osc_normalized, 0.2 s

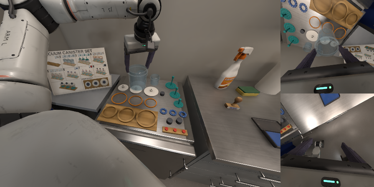R 400 -300 245, 0 0 -100, -11 -99 0, 128. L 470 356 254, 20 36 -91, -88 48 -1, 98. Base. Head 40 42. Camera 134 54 480, 57 48 -67, 64 -76 0

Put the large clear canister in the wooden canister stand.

[0.000, 0.000, 0.000, 0.000, 0.000, 0.000, -1.00, -0.143, -0.239, -0.056, 0.000, 0.000, 0.000, -0.39, 0.000, 0.000, 0.000, 0.000, 0.000]
